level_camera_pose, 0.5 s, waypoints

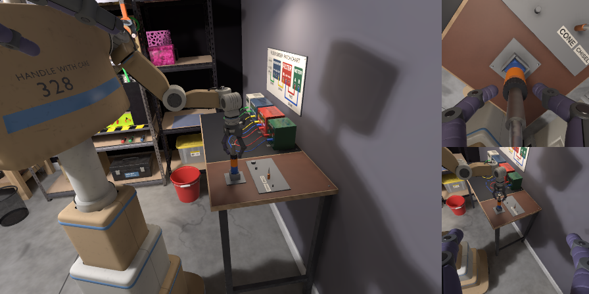R -169 -3 260, 41 55 73, 90 -11 -42, 126, tips 0 -74 146, 0 74 147. L 23 498 847, 1 100 0, 79 0 -61, 43, tips 0 30 146, 0 -29 146. Base. Camera 1468, -3 48 88, 100 7 0
R458499315541555573590489458126t500500500i500500500 L506624462501600500579500439043t500500500i500500500 B500500500

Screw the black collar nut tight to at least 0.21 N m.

L503624458504600500580497441043t500501500
